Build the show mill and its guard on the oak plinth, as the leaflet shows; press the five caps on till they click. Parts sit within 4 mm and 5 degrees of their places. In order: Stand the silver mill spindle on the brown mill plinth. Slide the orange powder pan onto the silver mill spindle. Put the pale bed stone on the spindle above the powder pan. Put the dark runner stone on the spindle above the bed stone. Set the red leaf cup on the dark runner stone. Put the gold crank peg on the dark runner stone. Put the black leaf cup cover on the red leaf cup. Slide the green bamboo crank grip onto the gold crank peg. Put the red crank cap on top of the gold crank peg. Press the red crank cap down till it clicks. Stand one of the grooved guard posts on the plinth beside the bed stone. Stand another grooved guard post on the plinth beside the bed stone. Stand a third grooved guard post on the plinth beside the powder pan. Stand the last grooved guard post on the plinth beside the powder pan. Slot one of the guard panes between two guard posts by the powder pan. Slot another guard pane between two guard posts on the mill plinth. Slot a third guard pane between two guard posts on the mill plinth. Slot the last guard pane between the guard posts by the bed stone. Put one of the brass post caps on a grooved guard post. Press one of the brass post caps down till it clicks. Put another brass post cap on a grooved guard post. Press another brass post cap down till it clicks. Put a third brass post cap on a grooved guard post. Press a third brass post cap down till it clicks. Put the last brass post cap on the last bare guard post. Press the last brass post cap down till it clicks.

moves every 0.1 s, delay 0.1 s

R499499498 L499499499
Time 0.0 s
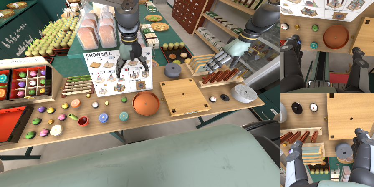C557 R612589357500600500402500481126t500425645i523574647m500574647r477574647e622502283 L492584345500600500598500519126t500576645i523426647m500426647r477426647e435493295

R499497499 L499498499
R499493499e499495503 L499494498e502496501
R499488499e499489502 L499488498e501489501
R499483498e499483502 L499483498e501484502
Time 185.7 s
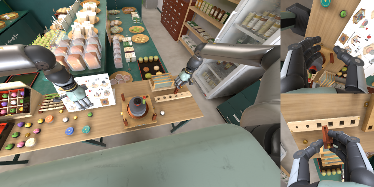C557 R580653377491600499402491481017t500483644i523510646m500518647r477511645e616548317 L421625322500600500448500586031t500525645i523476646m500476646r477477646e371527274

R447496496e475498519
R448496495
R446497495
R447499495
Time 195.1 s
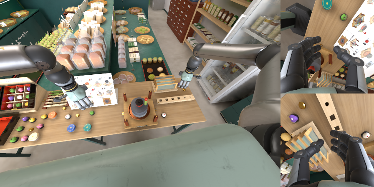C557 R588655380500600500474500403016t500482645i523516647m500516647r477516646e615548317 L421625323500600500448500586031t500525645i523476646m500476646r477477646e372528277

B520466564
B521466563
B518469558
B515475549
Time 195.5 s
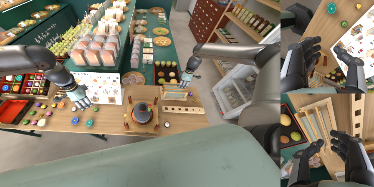C557 R588656379499600499474499403016t500482645i523516647m500516647r477516646e613548315 L420625322500600500448500586031t500525645i523476646m500476646r477477646e370527275

B510483533
B505492516
hold
hold
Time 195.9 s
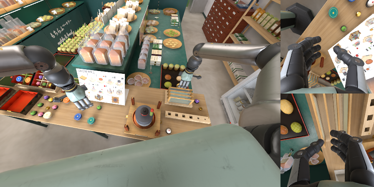C557 R588656379500600499474499403016t500482645i523516647m500516647r477516646e613548318 L420625321500600500448500586031t500525645i523476646m500476646r477477646e370527272

hold
hold
hold
hold
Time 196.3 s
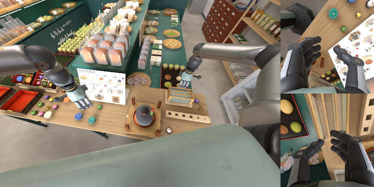C557 R588655380500600500474500403016t500482645i523516647m500516647r477516646e614548319 L421625322500600500448500586031t500525645i523476646m500476646r477477646e371527274

hold
hold
hold
R508505501499498500500
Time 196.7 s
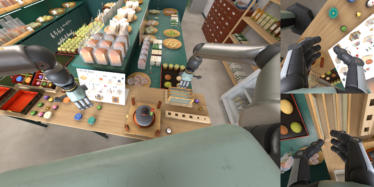C557 R588655379500600500474500403016t500482645i523516647m500516647r477516646e614548319 L421625322500600500448500586031t500525645i523476646m500476646r477477646e371527274

R517513505498496500500
R522518507497496500500e489516510
R523518507497496501500e488517510
R520515505497496501500e487515510
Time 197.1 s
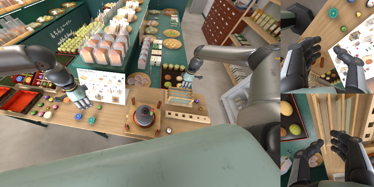C557 R596662382499600496479496402016t500482645i523516647m500516647r477516646e612552321 L421626322500600500448500586031t500525645i523476646m500476646r477477646e371528274

R515511504498496500500
R510507502499497500500
R506503501
R503501499
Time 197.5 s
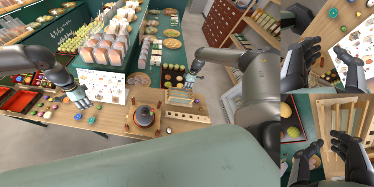C557 R602666384499600493484493402016t500482645i523516647m500516647r477516646e607556324 L421625322500600500448500586031t500525645i523476646m500476646r477477646e371527274

R501500499
hold
hold
R500508499
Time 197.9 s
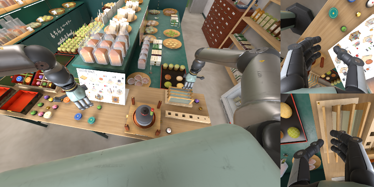C557 R602667384499600493484493402016t500482645i523516647m500516647r477516646e607557324 L421625322500600500448500586031t500525645i523476646m500476646r477477646e371527274

R500517499t500502500i500498500m500498500r500499500
R499519499499500500500t500506500i500495500m500495500r500495500
R499516499
R500508499t500506500i500495500m500495500
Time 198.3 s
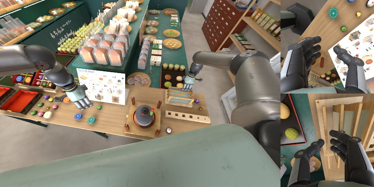C557 R602674384499600492484492402011t500485645i523513647m500514647r477514646e604561326 L421625322500600500448500586031t500525645i523476646m500476646r477477646e371527274

R500502498t500506500i500495500m500495500r500495500
Rt500506500i500495500m500495500r500495500
Rt500501500i500497500m500495500
Rt500506497i500497499m500497499r500498499
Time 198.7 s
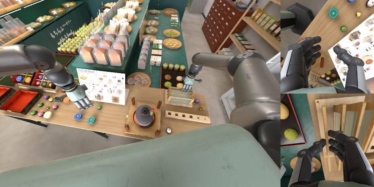C557 R603675384499600492484492402003t500489646i523510647m500510647r477510647e603563326 L421625322500600500448500586031t500525645i523476646m500476646r477477646e371527274

Rt500518491i500491496m500492496r500492496
R499499499t500529483i500486493m500487493r500487493
Rt500530481i500484492m500485492r500485493
R499498499t500530481i500483492m500484492r500484493
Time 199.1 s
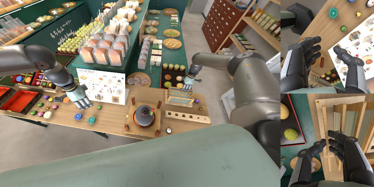C557 R602675384499600492484492402000t500491645i523508647m500509646r477509646e603563326 L421625322500600500448500586031t500525645i523476646m500476646r477477646e371527274

hold
Rt500529482
Rr500484492
R500492499
R500481499
R497468499
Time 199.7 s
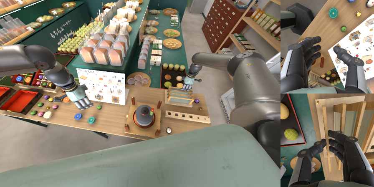C557 R602674384499600492484492402000t500491645i523508647m500508646r477509646e603562326 L421625322500600500448500586031t500525645i523476646m500476646r477477646e371527274

R494457498
R485453499
R473457500
R462463498
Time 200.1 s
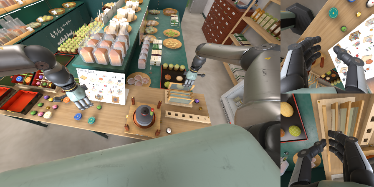C557 R599658385499600492484492402000t500491645i523508647m500508646r477508646e608552324 L421625322500600500448500586031t500525645i523476646m500476646r477477646e371527274

R457471493
R454477488e495487503
R454482481500500500500e496489502
R455485476e496492502
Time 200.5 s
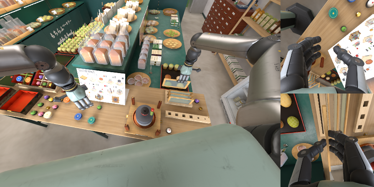C557 R582645382499600492484492402000t500491645i523508647m500508646r477508646e607545324 L421625322500600500448500586031t500525645i523476646m500476646r477477646e371527274

R455487474e494493503
R455489474e490488505
R455491473e487490507
R453491474e484494509
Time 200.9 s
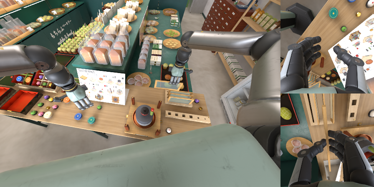C557 R562640372499600493484493402000t500491645i523508647m500508646r477508646e606541324 L421625322500600500448500586031t500525645i523476646m500476646r477477646e371527274

R454492474e481493510
R455491473e478488510
R457492473e477490510
R461494475e478496510
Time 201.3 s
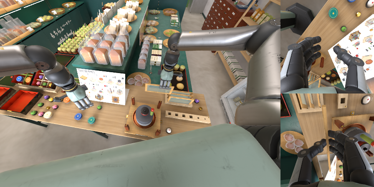C557 R542636361499600492484492402000t500491645i523508647m500508646r477508646e599536328 L421625322500600500448500586031t500525645i523476646m500476646r477477646e371527274

R464496477e478501510
R471499481e482500508
R477500484
R483501487
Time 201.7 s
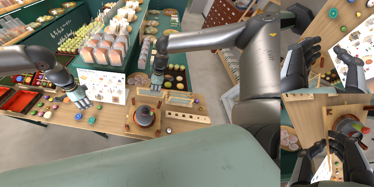C557 R526635352499600492484492402000t500491645i523508647m500508646r477508646e590535332 L421625322500600500448500586031t500525645i523476646m500476646r477477646e372527274

R489501490
R494500494
R498500497
hold
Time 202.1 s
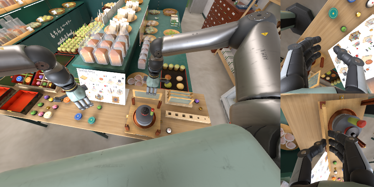C557 R520636348499600492484492402000t500491645i523508647m500508646r477508646e586536333 L421625322500600500448500586031t500525645i523476646m500476646r477477646e372527274

R501499499
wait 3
R501499499
hold
hold
R502504501499500503500
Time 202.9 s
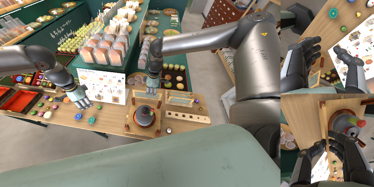C557 R520636348499600492484492402000t500491645i523508647m500508646r477508646e586536333 L421625322500600500448500586031t500525645i523476646m500476646r477477646e372527274

R503508502499500506500
R504509501
R503507500500500502500
R500504500
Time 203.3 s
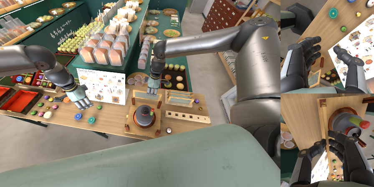C557 R521639348494599491484490402000t500491645i523508647m500508646r477508646e589539332 L421625322500600500448500586031t500525645i523476646m500476646r477477646e371527274

hold
R500499498
hold
hold
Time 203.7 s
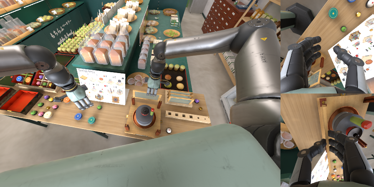C557 R521640349493599491484490402000t500491645i523508647m500508646r477508646e590540333 L421625322500600500448500586031t500525645i523476646m500476646r477477646e372527274

hold
hold
R500501499
R500502499
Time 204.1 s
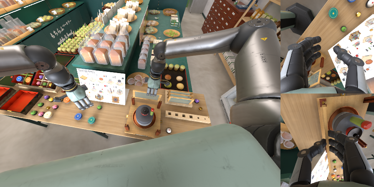C557 R521640349493599491484490402000t500491645i523508647m500508646r477508646e590540333 L421625322500600500448500586031t500525645i523476646m500476646r477477646e371527274

R501503498500501501500
R502503498
R503502498
R502501497
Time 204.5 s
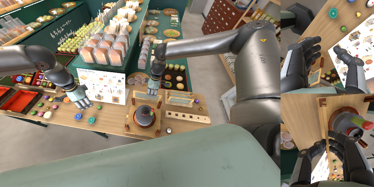C557 R521642348493599491483490402000t500491645i523508647m500508646r477508646e590541332 L421625322500600500448500586031t500525645i523476646m500476646r477477646e372527274

R501500494
R500499493
R502499496500499500500t500528483i500482491
R504499499
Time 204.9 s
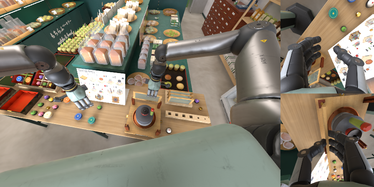C557 R521642347493599491484490402000t500491645i523508647m500508646r477509646e591541332 L421625322500600500448500586031t500525645i523476646m500476646r477477646e372527274

R506499500500499500500
R505500500500499499500
R501502500500500498500
R498503500500500497500
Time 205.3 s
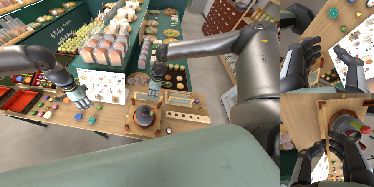C557 R523643347494599491485490402000t500491645i523508647m500508646r477508646e592541332 L421625322500600500448500586031t500525645i523476646m500476646r477477646e371527274

R497503501500501497500
R498503502500503498500
R499504501500503499500
R499504500
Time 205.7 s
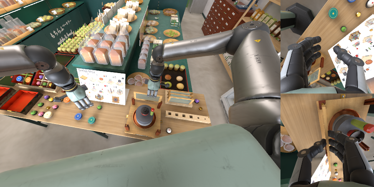C557 R522644348497599490482490402000t500491645i523508647m500508646r477508646e588542333 L421625322500600500448500586031t500525645i523476646m500476646r477477646e372527274

R499504499
R499504498500499500500
R499505498500498500500
R499504498
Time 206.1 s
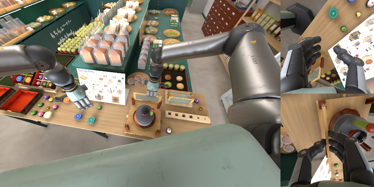C557 R521647348497599490482490402000t500491645i523508646m500508646r477509646e586543334 L421625322500600500448500586031t500525645i523476646m500476646r477477646e371527274

R499502498
hold
hold
hold
R501504499
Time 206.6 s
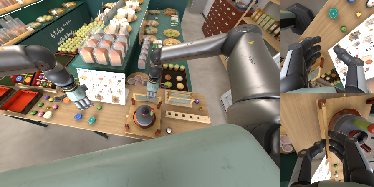C557 R521648348497599490483490402000t500491645i523508646m500508646r477509646e586544334 L421625322500600500448500586031t500525645i523476646m500476646r477477646e372527274

R500511499
R500518499500499500500
R500521499
R501523499e493510503
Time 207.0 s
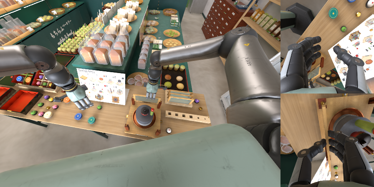C557 R521653348498599490483490402000t500491645i523508646m500508646r477509646e585547335 L421625322500600500448500586031t500525645i523476646m500476646r477477646e372527274

R501523499e493511503
R501522498
R501520498
R501514499
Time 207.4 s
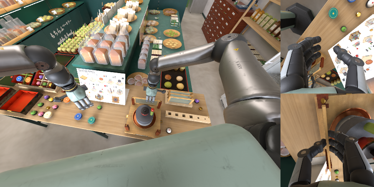C557 R521663348498599490484490402000t500491645i523508647m500508646r477509646e582552336 L421625322500600500448500586031t500525645i523476646m500476646r477477646e372527274

R500508499
R500503499
hold
hold
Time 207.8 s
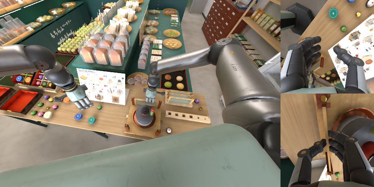C557 R521668348498599490484490402000t500491645i523508646m500508646r477509646e581555336 L421625322500600500448500586031t500525645i523476646m500476646r477477646e372527274

Rt500522488i500487494m500487494r500487494
Rt500508496i500495498m500496498r500496498
Rt500499500i500501500m500501500r500501500
hold
Ri500501500m500501500r500501500
Rt500500499
Rt500498500i500503500m500503500r500503500
Rt500493499i500506499m500506499r500506499
Rt500492500m500505500r500506500
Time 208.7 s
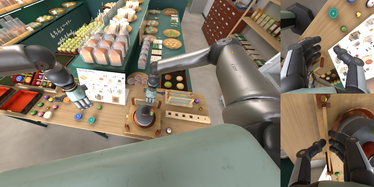C557 R521668348498599490484490402006t500488645i523511647m500512647r477512647e581555336 L421625322500600500448500586031t500525645i523476646m500476646r477477646e372527274

Rt500495500i500504500r500503500
hold
hold
R501497499
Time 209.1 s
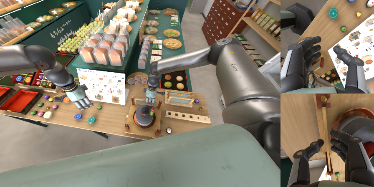C557 R521668348498599490484490402016t500482645i523516647m500516647r477516646e581555336 L421625322500600500448500586031t500525645i523476646m500476646r477477646e372527274

R501487499
R502477500
R508473502
R517476505
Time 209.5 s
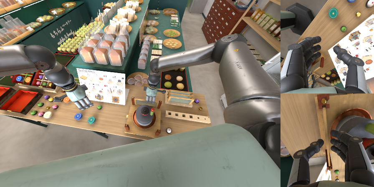C557 R521661348497599490484490402016t500482645i523516647m500516647r477516646e583552336 L421625322500600500448500586031t500525645i523476646m500476646r477477646e372527274

R529485511
R540495515e521491491
R546502517500500499500e524496490
R548504517e525500489
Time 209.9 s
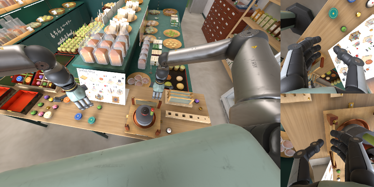C557 R535656354498599490484490402016t500482645i523516647m500516647r477516646e592547332 L421625322500600500448500586031t500525645i523476646m500476646r477477646e372527274

R549506516e524500489
R549505515501500500500
R549507514
R549507514
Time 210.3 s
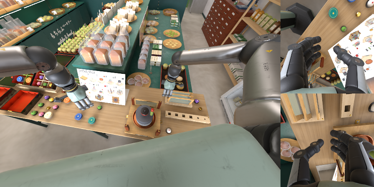C557 R556660361498600491484491402016t500482645i523516647m500516647r477516646e603547327 L421626322500600500448500586031t500525645i523476646m500476646r477477646e371528274

R549507514501500499500e518510489
R548507515
R547507515
R545507514
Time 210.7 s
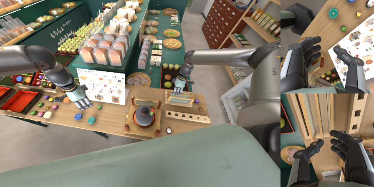C557 R578662368498600491484491402016t500482645i523516647m500516647r477516646e611550321 L421625322500600500448500586031t500525645i523476646m500476646r477477646e371528274

R540506511e504510496
R534504510e502510498
R527504507
R522503506
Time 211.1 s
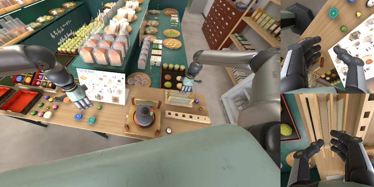C557 R594665373498600491484491402016t500482645i523516647m500516647r477516646e614553319 L421625322500600500448500586031t500525645i523476646m500476646r477477646e371527274

R516501504
R510500502501499499500
R504500500
hold
